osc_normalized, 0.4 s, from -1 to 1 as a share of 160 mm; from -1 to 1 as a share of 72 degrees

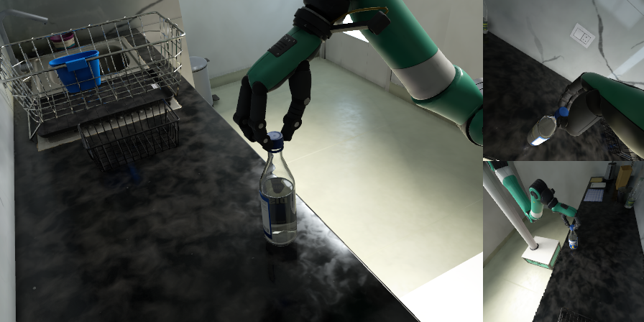R 646 -199 241, 9 1 -100, 100 -4 9, 20, tips 22 38 152, 34 79 154, 9 79 154. Camera 912 306 602, -30 -75 -58, -90 43 -10

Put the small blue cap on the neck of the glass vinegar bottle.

[0.010, 0.010, -0.003, -0.004, 0.001, -0.561, 0.91, 0.000, 0.000, 0.000, 0.000, 0.000, 0.000, 0.000, 0.000, 0.000]
